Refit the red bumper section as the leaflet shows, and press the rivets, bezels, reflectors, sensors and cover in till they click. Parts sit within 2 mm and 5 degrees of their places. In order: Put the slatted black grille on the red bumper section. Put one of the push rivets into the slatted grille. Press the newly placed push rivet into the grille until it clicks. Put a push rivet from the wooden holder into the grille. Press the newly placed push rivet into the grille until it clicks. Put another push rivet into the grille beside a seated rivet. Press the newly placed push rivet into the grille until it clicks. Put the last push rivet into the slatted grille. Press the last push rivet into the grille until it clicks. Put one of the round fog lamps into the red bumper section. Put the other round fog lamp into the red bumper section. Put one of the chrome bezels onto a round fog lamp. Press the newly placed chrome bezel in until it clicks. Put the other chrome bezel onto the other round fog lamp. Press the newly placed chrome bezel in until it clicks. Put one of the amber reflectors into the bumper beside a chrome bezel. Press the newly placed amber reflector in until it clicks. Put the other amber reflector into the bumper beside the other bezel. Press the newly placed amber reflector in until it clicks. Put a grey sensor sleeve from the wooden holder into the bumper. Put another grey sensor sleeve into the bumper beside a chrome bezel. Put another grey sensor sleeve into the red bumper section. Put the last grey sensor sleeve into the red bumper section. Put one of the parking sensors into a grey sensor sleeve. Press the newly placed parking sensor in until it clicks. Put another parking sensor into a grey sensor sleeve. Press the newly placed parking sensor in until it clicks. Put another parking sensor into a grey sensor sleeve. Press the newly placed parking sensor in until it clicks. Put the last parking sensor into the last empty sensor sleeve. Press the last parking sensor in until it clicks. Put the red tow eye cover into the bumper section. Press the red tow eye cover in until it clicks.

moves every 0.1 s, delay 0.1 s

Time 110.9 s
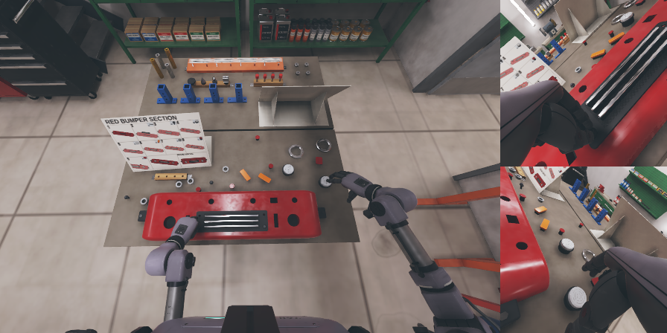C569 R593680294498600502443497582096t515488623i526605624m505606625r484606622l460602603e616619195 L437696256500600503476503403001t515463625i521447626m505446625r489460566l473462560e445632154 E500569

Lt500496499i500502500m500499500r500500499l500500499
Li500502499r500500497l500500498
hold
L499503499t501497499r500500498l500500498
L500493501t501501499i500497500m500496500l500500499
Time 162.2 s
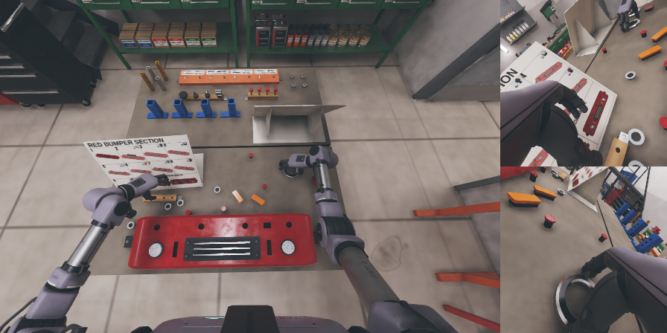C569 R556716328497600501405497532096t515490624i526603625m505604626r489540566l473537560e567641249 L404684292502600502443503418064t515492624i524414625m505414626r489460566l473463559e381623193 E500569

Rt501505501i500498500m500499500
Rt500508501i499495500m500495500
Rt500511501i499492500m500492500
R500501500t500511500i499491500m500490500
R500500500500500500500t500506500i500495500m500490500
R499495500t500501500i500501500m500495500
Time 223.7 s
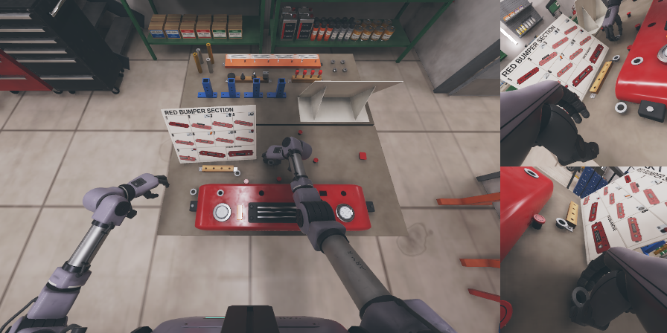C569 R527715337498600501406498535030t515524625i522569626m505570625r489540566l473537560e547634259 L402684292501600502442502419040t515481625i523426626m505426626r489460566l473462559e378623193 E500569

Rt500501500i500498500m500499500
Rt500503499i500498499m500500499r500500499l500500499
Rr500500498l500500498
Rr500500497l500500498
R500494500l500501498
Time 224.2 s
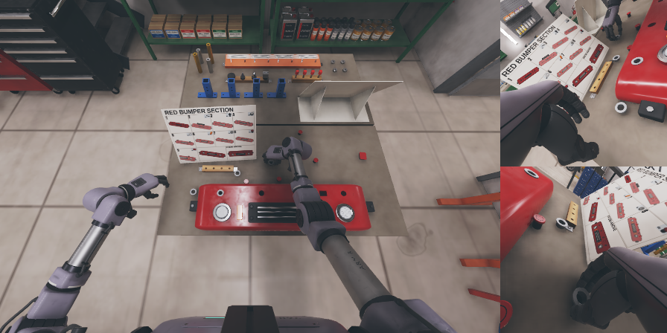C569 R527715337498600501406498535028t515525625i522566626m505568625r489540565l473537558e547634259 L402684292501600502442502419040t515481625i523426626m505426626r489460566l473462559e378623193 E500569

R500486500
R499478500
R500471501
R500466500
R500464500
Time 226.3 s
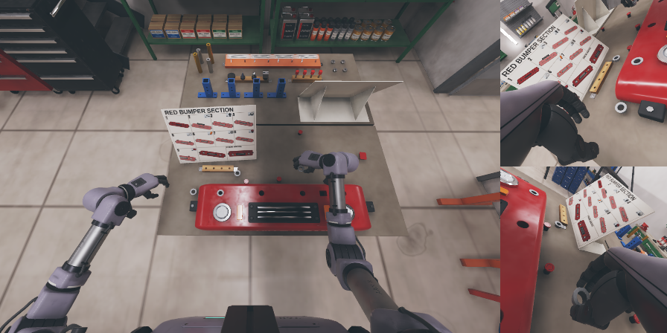C569 R563693318498600502416497555027t515525624i522566626m505568625r489540563l473538557e573648227 L402684292501600502442502419040t515481625i523426626m505426626r489460566l473462559e378623193 E500569

R551500473500509500500
R550500473500509501500
R551501472500509501500
R551501473500509500500
R550500474500509500500
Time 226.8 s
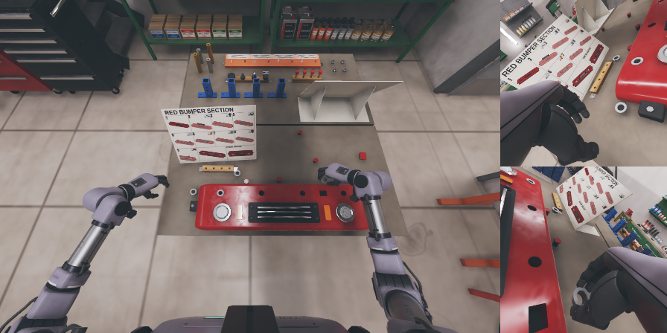C569 R589693304498600502427497568027t515525624i522566626m505569625r489540563l473538557e601640208 L402684292501600502442502419040t515481625i523426626m505426626r489460566l473462559e378623193 E500569

R549500475500508500500
R540500479500506500500
R529500485500505500500
R515500492
R506500497
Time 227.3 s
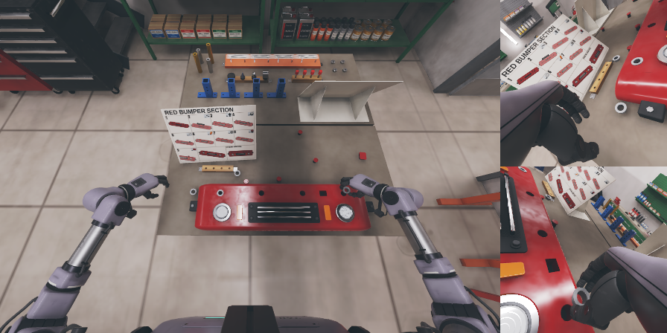C569 R611693292498600502436497577027t515525624i522566626m505569625r489540563l473538557e621622197 L402684292501600502442502419040t515481625i523426626m505426626r489460566l473462559e378623193 E500569

hold
hold
R499510500
R499518500
R498521499
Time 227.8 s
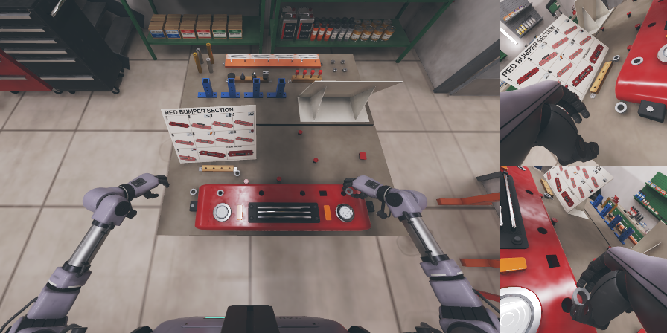C569 R613694291498600502436497577027t515525624i522566626m505569625r489540563l473538557e621621197 L402684292501600502442502419040t515481625i523426626m505426626r489460566l473462559e378623193 E500569

R500516499
R500513500
R500510500t500502500i500499500
R500505500t500501500
Rt500499500i500501500m500501500
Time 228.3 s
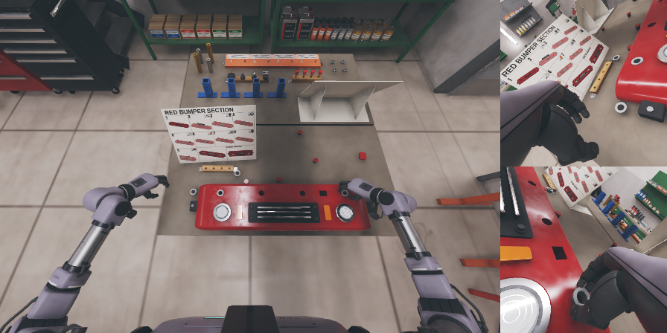C569 R612702291498600502436497577028t515525624i522567626m505569625r489540563l473538557e616628198 L402684292501600502442502419040t515481625i523426626m505426626r489460566l473462559e378623193 E500569

hold
Ri500501500m500501500
Rt500498500i500501500m500501500
Rt500495500i500503500m500503500
Rt500492500i501506500m500505500r500500501l500500501
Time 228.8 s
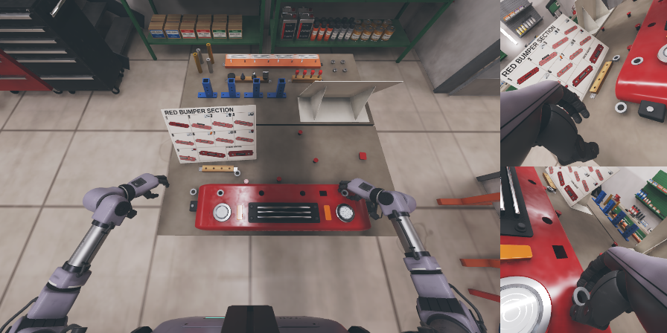C569 R612703291498600502436497577030t515525624i522568626m505570625r489540563l473538557e615628198 L402684292501600502442502419040t515481625i523426626m505426626r489460566l473462559e378623193 E500569

Rt500492500m500504500r500500502l500499502
Rt499494500m500502500r500500502
Rt499496500r500500502
R500499500l500500501 L502501500500499500500t500501500i500499500
R500490500 L510505502500497500500t500502500i500497500m500498500
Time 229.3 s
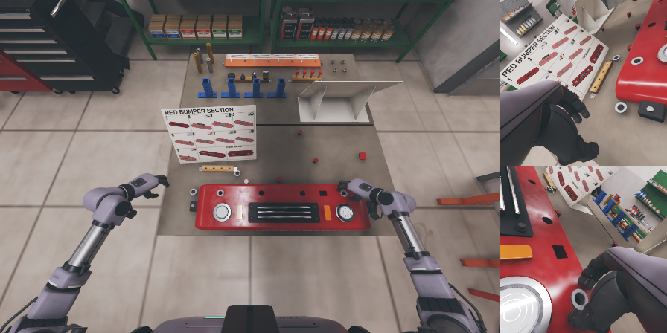C569 R612703291498600502436497577042t515517624i523574626m505575625r489540565l473537559e615628198 L402684292501600502442502419040t515481625i523426626m505426626r489460566l473462559e378623193 E500569

R499479500500501500500t500501501 L520509504500494500500
R491471500500502499500t500503500 L532512506500491500500
R480469500500503500500t500504500 L538514507500488500500
R471472500500504501500 L539515508500488500500
R469476500500505501500 L538515508501489500500
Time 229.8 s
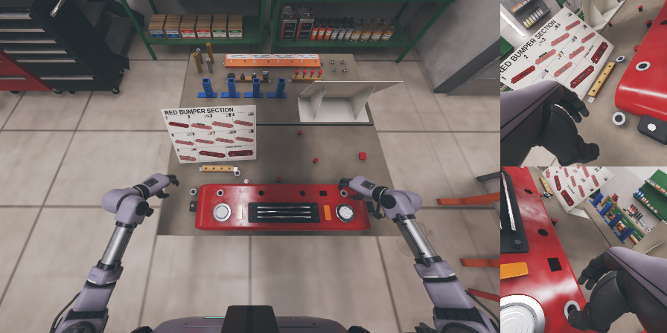C569 R608693291499600502438498579042t515518624i523574626m505575625r489540566l473538559e620622195 L413688294501600502452502412044t515483625i523423626m505424626r489460566l473462559e397639192 E500569

R473483500500504500500 L530512507501491500500
R480489500500503500500 L521508504500493500500
R488494500 L511504502
R496498500
hold
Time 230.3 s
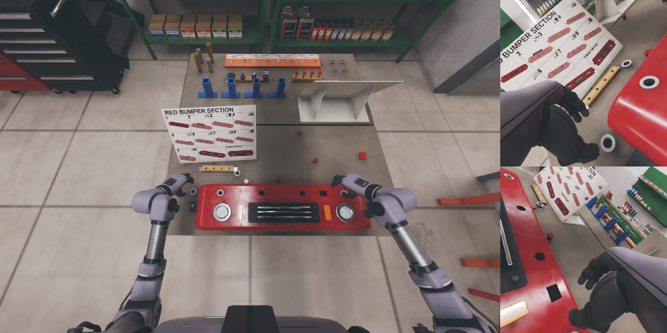C569 R597684291499600502444498583040t515519624i523574626m505575625r489540566l473538559e619623191 L427694297502600503465503406044t515483625i523423626m505424626r489460566l473462559e422650194 E500569

hold
L500511500
L500523500500500501500
L500534500
L500536501
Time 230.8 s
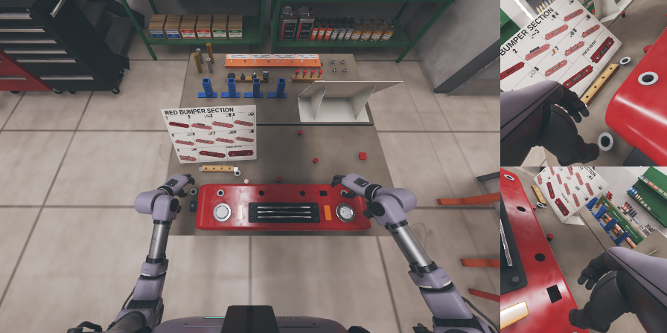C569 R597684291499600502443498582040t515519624i523574626m505575625r489540566l473538559e619623191 L427698297501600503465503406044t515483625i523423626m505424626r489460566l473462559e424651194 E500569

L500533500
L500525500
L500518500
L500512500
L500507500
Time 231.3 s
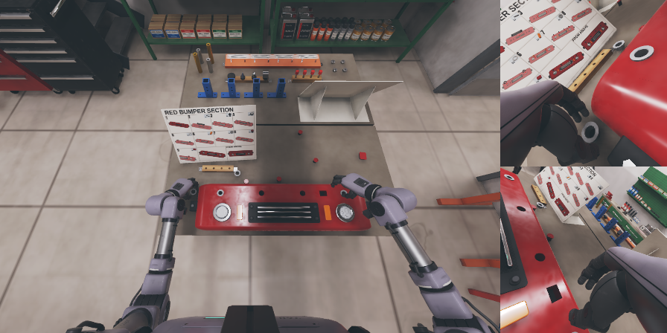C569 R597684291499600502443498582040t515519624i523574626m505575625r489540566l473538559e619623192 L427713297501600503465503406044t515483625i523423626m505424626r489460566l473462559e427652196 E500569

hold
hold
Lt500497500i500503500m500503500
Lt500493500i499506500m500506500
Lt500490500i499509500m500509500
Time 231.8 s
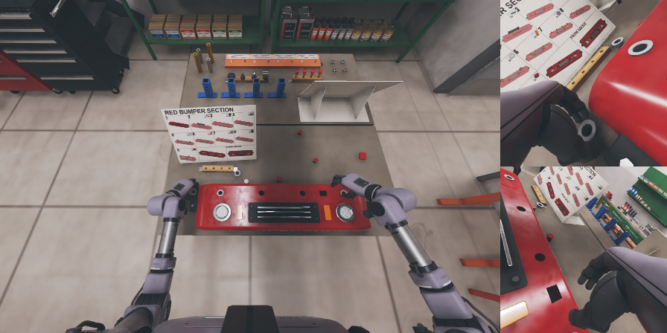C569 R597684291499600502443498582040t515519624i523574626m505575625r489540566l473538559e619623192 L427715297500600503465503406041t515481625i523425626m505425626r489460566l473462559e428652196 E500569

Lt500489500i499510500m500510500
Lt500495500m500506500
Lt500498499i500503499m500501499
Lt501496499m500501499r500500499l500500499
Lm500501499r500500498l500500498
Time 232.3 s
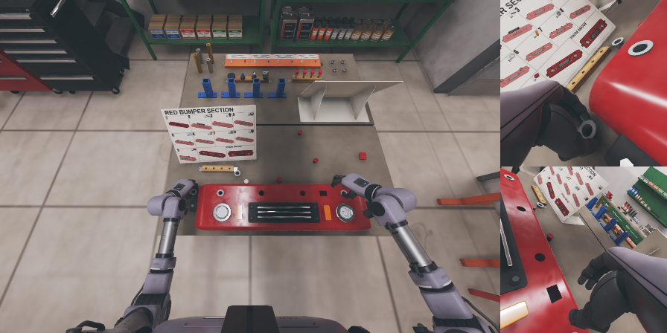C569 R597684291499600502443498582040t515519624i523574626m505575625r489540566l473538559e619623191 L427715297500600503465503406028t515475625i522432626m505433626r489460566l473462559e428652196 E500569

L500499500t501495499r500500497
L500493500
L500486500
L500478500
L500471500
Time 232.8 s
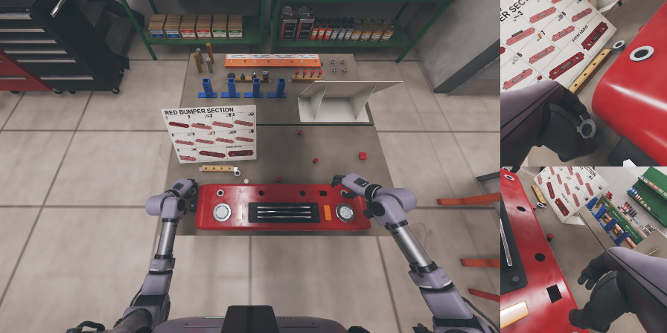C569 R597684291499600502443498582040t515519624i523574626m505575625r489540566l473538559e619623192 L427711297500600503465503406027t515475625i522431626m505433626r489460563l473462557e427651195 E500569

L500466500
L500465500
L500470500
L500478500
L500488500
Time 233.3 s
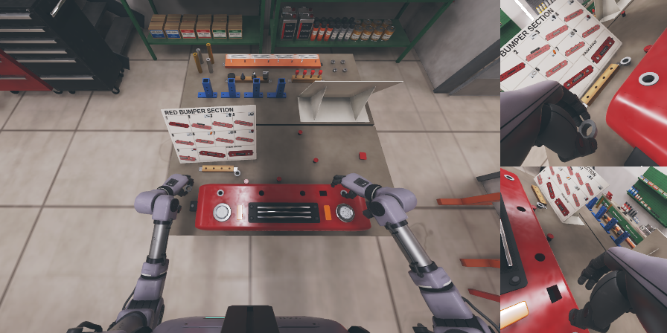C569 R597684291499600502443497582040t515519624i523574626m505575625r489540566l473538559e619623192 L427695297500600503465503406027t515475625i522431626m505433626r489460563l473462557e424651194 E500569

hold
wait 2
B500498500
B501492500
B502483500
B502472501
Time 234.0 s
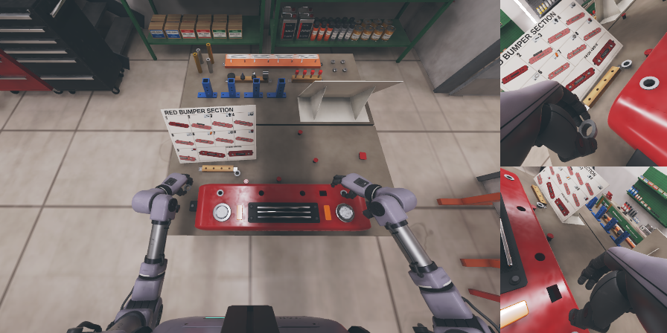C568 R595684293499600502444497583040t515519624i523574626m505575625r489540566l473538559e618623193 L425693299500600503465503406027t515475625i522431626m505433626r489460563l473462557e422650196 E500569

B503462501
B504454501
B505446501
B505440501
B505434501
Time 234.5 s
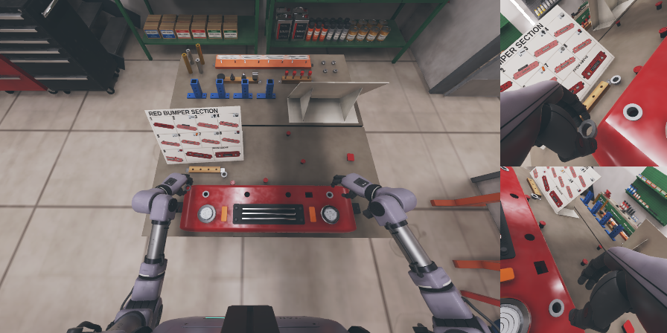C569 R601684294499600502443498582040t515519624i523574626m505575625r489540566l473538559e625623194 L431693298501600503466503406027t515475625i522431626m505433626r489460563l473462557e428651195 E500569

B505432502
B506430502
B506427502
B506426501
B506428501
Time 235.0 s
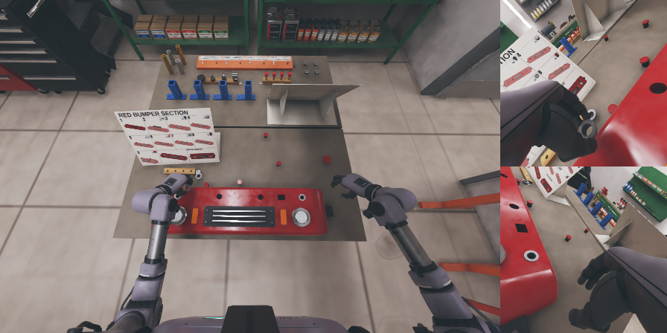C569 R598687296499600502444497583040t515519624i523574626m505575625r489540566l473538559e620626197 L428696303500600503465503407027t515475625i522431626m505433626r489460563l473462557e424654200 E500569

B506432501
B505437502
B505441502
B504448501
Lt499496499r500499499l500499499 B504456501
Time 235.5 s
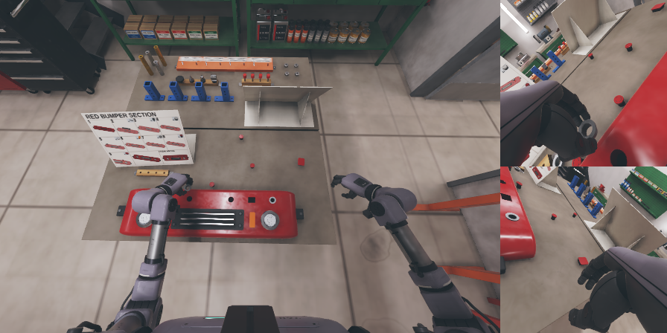C569 R605680294499600502443498582040t515519624i523574626m505575625r489540566l473538559e627619194 L435689299501600503466503406027t515475625i522431626m505433626r489460563l473462557e431646195 E500569

B503465501
B502474501
B501484500
B501493500
hold
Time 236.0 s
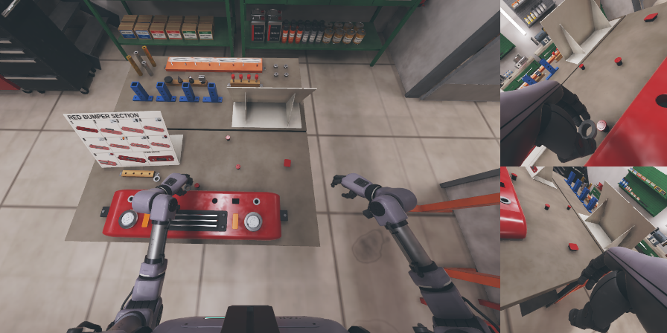C568 R600683299499600502443498582040t515519624i523574626m505575625r489540566l473538559e623622199 L430692304501600503465503406027t514475625i522432626m505433626r489459562l473462557e426649200 E500569

hold
hold
Lt502496499
hold
hold
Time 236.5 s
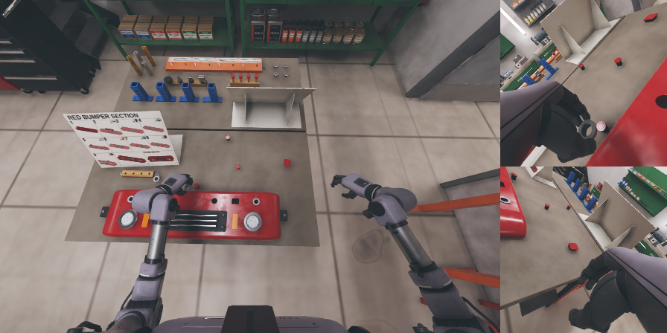C568 R600683298499600502443498582040t515519624i523574626m505575625r489540566l473538559e622622199 L430692304500600503465503406027t514475625i522432626m505433626r489459562l473462556e426649200 E500569

L509500496500504500500
L519500492500508500500
L529500487500512500500
L533500485500515500500
L536500484500516499500
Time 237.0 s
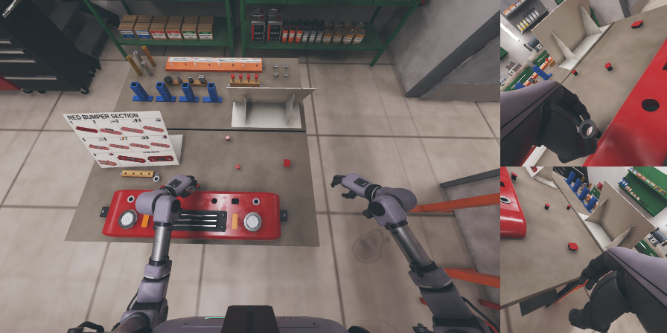C568 R600683298499600502443498582040t515519624i523574626m505575625r489540566l473538559e622622199 L436692301500600503457503410027t515475624i522432626m505433626r489459562l473462556e431650199 E500569

L536500484500516499500
L535500485499515500500
L533500486499515500500
L526500489499512499500
L518500492500509499500
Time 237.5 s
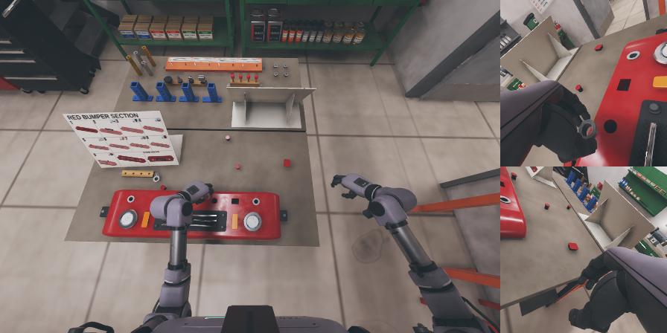C568 R600683299499600502443498582040t515519624i523574626m505575625r489540566l473538559e622622199 L454692293501600502433502425027t515475624i522432626m505433626r489459562l473462556e448651197 E500569

L509500496
hold
hold
L500500500
L500501500
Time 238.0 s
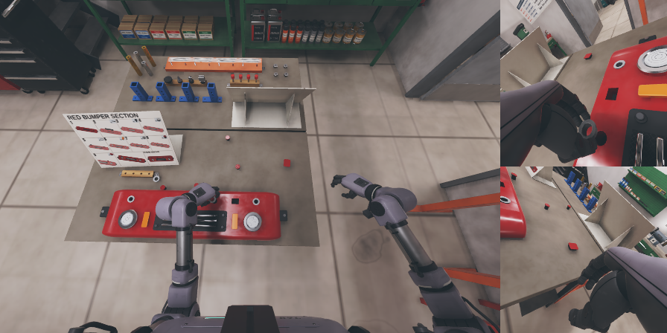C568 R600683299499600502443498582040t515519624i523574626m505575625r489540566l473538559e622622199 L459692291502600502428503431027t515475624i522432626m505433626r489459562l473462556e453651196 E500569

L500509500499500500500
L500517500
L500519500t499496499
L500517500
L499513500
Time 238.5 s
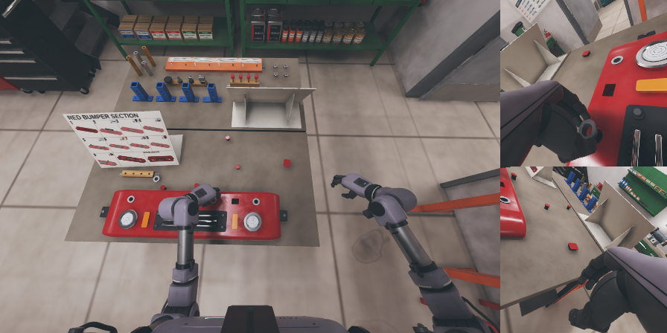C568 R600683298499600502443498582040t515519624i523574626m505575625r489540566l473538559e622622199 L459697291502600501428502431027t515475624i522432626m505433626r489459562l473462556e452651197 E500569

L500510500t500497500i500502500m500501500
Lt500499500i500501500
Lt501500500i500499500m500499500
Lt500501500
Lt500501500i500499500m500499500
